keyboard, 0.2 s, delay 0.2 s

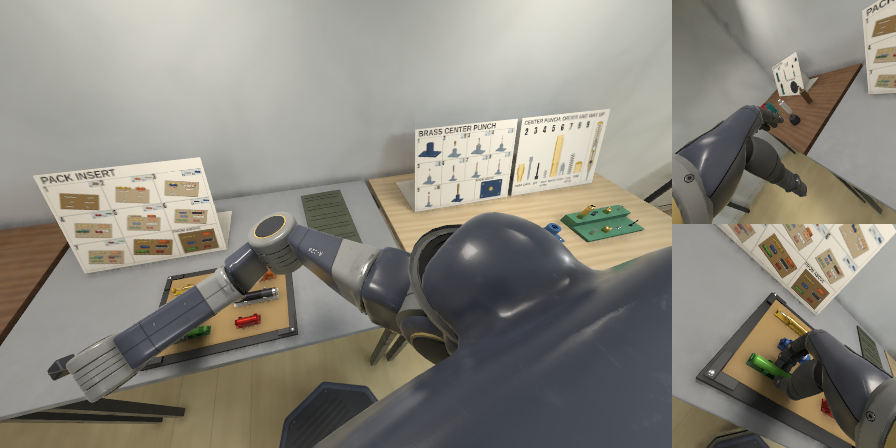R -374 591 173, 0 100 0, -24 0 97, 9, tips 14 34 124, 23 57 125, 6 57 125, -10 43 56, -22 42 51. L -615 372 -7, -35 93 14, 86 37 -35, 96, tips 15 12 123, 21 -106 124, 4 -106 125, -13 -107 122, -28 -104 102. Base. Head -40 48. Camera 626, 0 74 67, 100 0 0

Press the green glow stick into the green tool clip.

R> f2 x9 thumb -1 -1 1 index 0 1 1
